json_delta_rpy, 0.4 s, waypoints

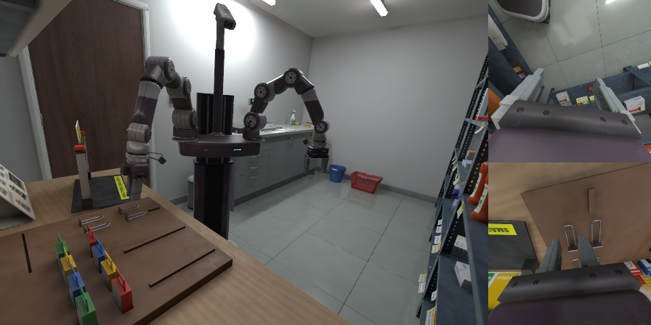R 409 -389 81, 7 -14 -99, 87 49 -1, 34. L 323 433 115, 0 0 -100, 0 100 0, 94. Base. Camera 1216 -254 438, -91 31 -28, 30 95 7

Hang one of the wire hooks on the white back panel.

{"right": {"position": {"x": 3.3, "y": -5.7, "z": -43.5}, "rotation": {"roll": 0.1, "pitch": -0.7, "yaw": 0.5}}, "left": {"position": {"x": 0.1, "y": 0.0, "z": -0.2}}, "base": {"forward": 0.1, "left": 0.1, "turn_left": 0.0}}
